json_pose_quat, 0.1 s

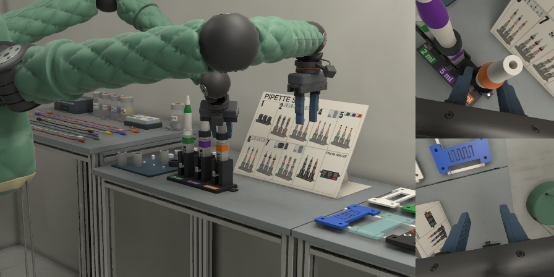R 731 -547 274, 0 0 -100, -100 -7 0, 46. L 759 -182 175, 45 36 -81, 63 -78 0, 36. Camera -620 -1731 591, 64 74 -20, 76 -65 0
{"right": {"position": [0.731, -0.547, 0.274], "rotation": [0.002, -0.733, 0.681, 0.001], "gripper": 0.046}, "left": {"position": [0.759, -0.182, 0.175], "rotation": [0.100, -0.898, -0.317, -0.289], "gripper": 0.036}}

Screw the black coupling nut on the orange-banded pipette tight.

{"left": {"position": [0.759, -0.180, 0.174], "rotation": [0.036, -0.947, -0.111, -0.298], "gripper": 0.030}}
